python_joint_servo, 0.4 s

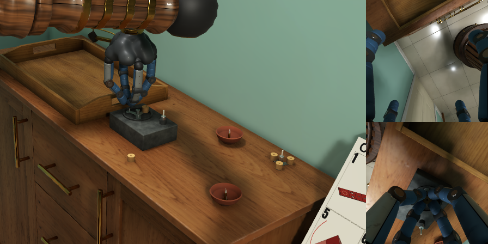R joints 10 82 -99 79 -97 80 -90, 704 89 88, -1 0 -100, 94 -34 0, 11, tips 0 -15 179, 16 0 179, 0 16 179, -16 -1 178. L joints -17 102 81 119 -102 -94 2, 477 557 364, 5 -3 -100, 26 -96 4, 195, tips 0 110 179, 110 0 179, 0 -110 179, -110 0 179. Torso joints 398. Camera -202 -1023 758, 63 63 -45, 73 -68 7
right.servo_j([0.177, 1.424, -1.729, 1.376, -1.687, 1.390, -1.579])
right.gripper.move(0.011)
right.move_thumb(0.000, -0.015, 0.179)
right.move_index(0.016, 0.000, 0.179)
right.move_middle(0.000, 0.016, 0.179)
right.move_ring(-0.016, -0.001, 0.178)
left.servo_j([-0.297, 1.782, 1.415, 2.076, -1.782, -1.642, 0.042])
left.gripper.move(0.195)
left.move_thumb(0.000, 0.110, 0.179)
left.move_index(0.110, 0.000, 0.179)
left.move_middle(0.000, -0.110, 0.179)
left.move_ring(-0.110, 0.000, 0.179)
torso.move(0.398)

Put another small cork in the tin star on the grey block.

right.servo_j([0.177, 1.404, -1.745, 1.366, -1.704, 1.366, -1.582])
right.gripper.move(0.000)
right.move_thumb(0.000, -0.004, 0.172)
right.move_index(-0.002, -0.001, 0.168)
right.move_middle(0.000, -0.001, 0.169)
right.move_ring(-0.001, 0.001, 0.169)
